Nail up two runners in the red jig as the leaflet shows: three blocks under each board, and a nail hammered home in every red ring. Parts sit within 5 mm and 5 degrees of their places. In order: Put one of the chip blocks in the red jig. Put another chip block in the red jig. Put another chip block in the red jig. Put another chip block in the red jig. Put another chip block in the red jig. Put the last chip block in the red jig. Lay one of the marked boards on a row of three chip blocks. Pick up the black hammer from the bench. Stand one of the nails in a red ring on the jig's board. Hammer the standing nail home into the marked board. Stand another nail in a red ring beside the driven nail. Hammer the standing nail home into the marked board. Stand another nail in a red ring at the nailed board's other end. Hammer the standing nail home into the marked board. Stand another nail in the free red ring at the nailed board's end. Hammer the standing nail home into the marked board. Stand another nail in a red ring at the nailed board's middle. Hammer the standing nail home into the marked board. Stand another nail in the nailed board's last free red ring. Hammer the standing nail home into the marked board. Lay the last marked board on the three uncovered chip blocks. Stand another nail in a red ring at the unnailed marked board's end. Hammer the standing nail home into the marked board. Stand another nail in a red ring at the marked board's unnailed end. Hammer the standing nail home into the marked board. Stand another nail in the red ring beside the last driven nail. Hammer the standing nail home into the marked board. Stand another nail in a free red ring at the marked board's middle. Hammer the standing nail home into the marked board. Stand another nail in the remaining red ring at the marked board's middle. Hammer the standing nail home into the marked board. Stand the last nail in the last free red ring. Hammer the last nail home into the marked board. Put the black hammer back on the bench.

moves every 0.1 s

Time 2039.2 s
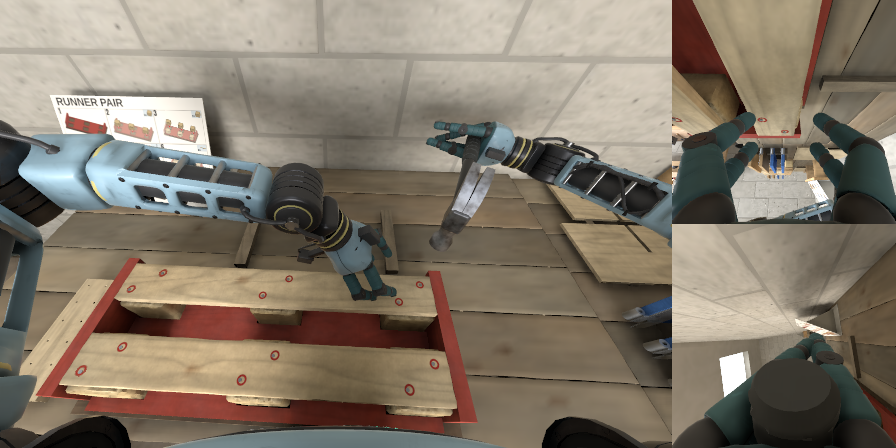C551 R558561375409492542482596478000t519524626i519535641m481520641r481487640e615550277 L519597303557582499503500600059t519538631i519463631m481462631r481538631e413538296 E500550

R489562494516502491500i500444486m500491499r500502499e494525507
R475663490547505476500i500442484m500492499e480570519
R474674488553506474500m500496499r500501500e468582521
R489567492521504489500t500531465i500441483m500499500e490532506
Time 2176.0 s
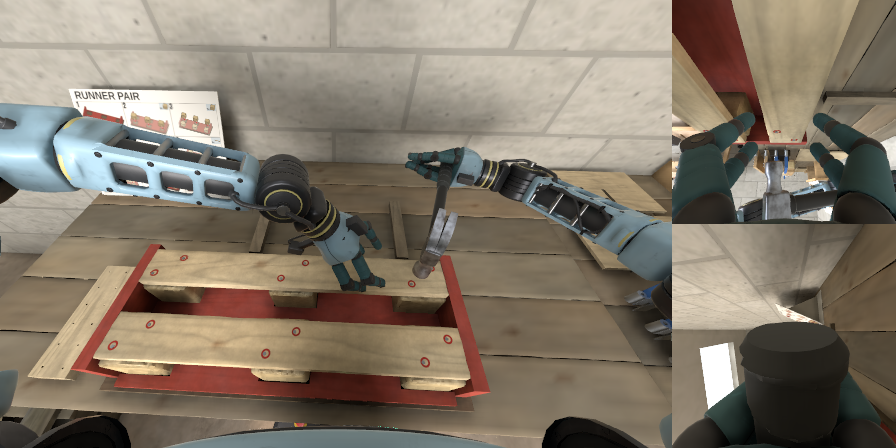C551 R546585371406498535495599491000t519522627i519532641m481509639r481490639e612564279 L515597307557582498503500600059t519538631i519462631m481462631r481538631e412528292 E500550

R491510499498500499500i500441480m500489497
Ri500441481m500489497
Ri500441480
Rt499533463m500490497
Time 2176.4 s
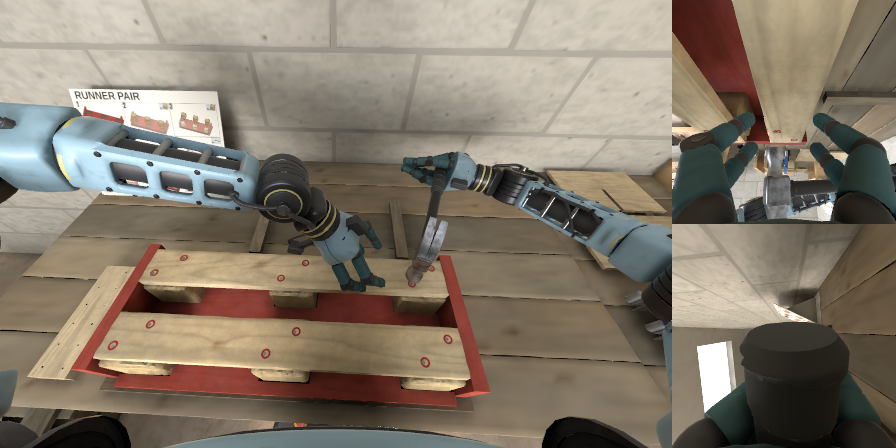C551 R544587371406498535496600493000t519522627i519531641m481507639r481490639e611566280 L515596307557582498503500600059t519538631i519462631m481462631r481538631e412528292 E500550

Ri500441481
L499500499
Rm500493498
L498500500
Ri500441480m500494499 L498500500
R498498499i500441481
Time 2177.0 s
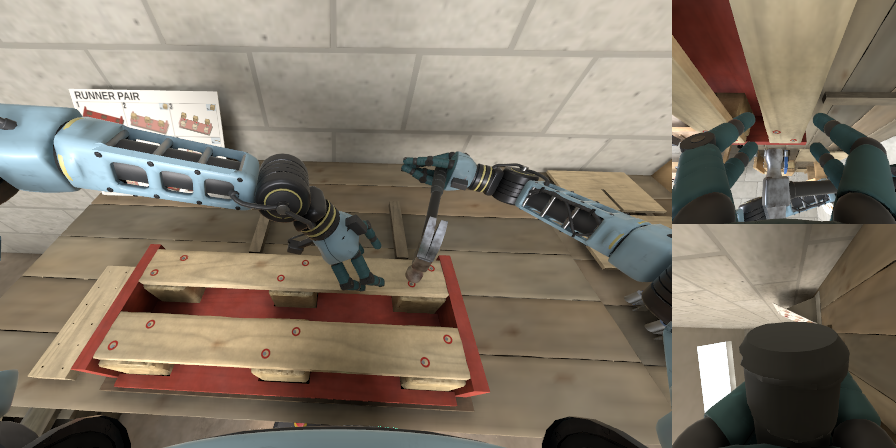C551 R544587371406499535496600492000t518522627i519532641m481508639r481490639e611566280 L514597307557582498503500600059t519538631i519462631m481462631r481538631e412528292 E500550

Ri500441480m500494499 L499500499
Ri500441481m500495499
Rt500533463i500441480
R499497498m500494499
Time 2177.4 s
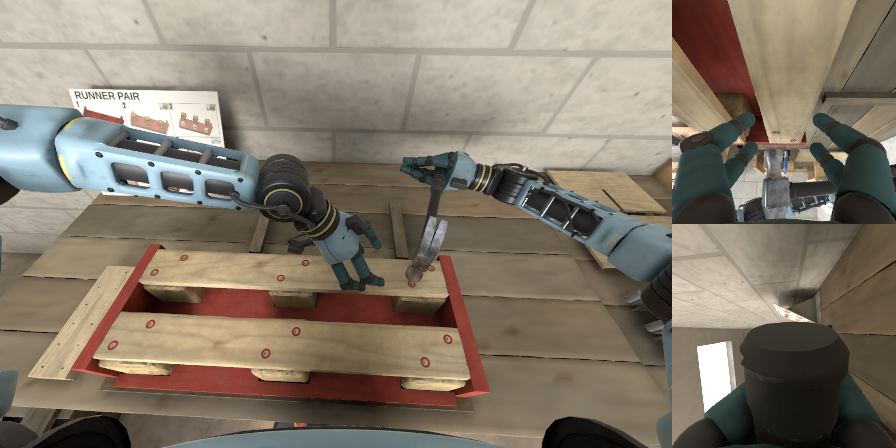C551 R544587372406498535496600492000t518522627i519531641m481511640r481490639e610566280 L515597308557582498503500600059t519538631i519462631m481462631r481538631e412528292 E500550

R498484497495500501500i500441481
R497463496493499503500e505486499
R504410501477498510500m500492498e509462498
R512362507458496517500e504441503 Le500502501
